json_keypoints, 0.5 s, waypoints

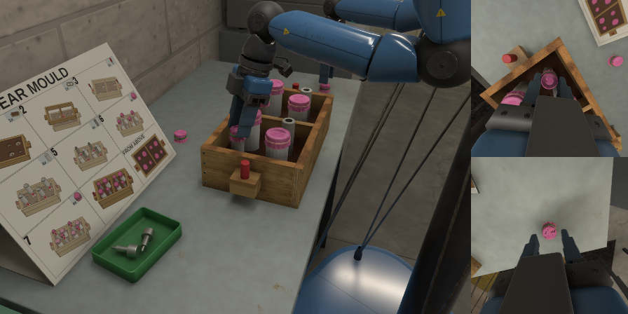R 426 -253 51, 0 0 -100, 26 -97 0, 47. L 301 304 136, 10 23 -97, 93 -38 0, 35. Base. Camera -207 852 555, 57 -60 -55, -73 -69 0
{"right": {"points": [426.3, -253.7, 170.5, 417.3, -221.0, 50.6, 434.7, -285.7, 50.4]}, "left": {"points": [289.6, 276.2, 252.0, 326.4, 293.2, 135.8, 275.7, 313.9, 135.7]}, "base": [0.0, 0.0, 0.000]}

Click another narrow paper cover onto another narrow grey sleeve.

{"right": {"points": [426.4, -253.6, 170.4, 417.4, -221.0, 50.5, 434.8, -285.6, 50.3]}, "left": {"points": [289.6, 276.3, 251.8, 332.2, 291.0, 135.6, 270.3, 316.2, 135.4]}, "base": [-0.1, 0.0, 0.000]}
